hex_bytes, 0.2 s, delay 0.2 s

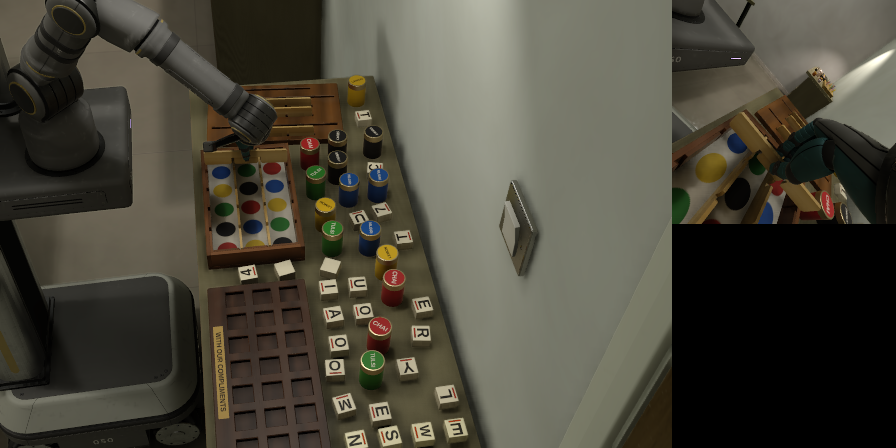R -141 1061 1136, 1 100 5, -17 -5 98, 0, tips 13 33 105, 18 46 105, 3 45 105. Base. Camera 1139, 2 74 67, 100 -3 0

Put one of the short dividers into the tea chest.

8047F48477F17F67FBFE2800800800800800800800800800800800800
